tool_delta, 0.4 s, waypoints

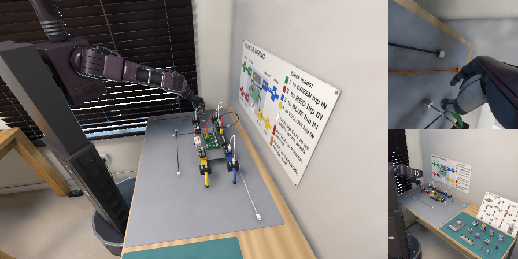R 1 587 971, 34 72 -60, 71 22 67, 16, tips 12 20 104, 12 59 105, 5 37 62, -8 34 55, -17 33 50. Base. Camera 646, -5 60 80, 100 8 0

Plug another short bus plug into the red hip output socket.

R503486560516499501499t499500500i500500500m500500500l500500500 B500500500
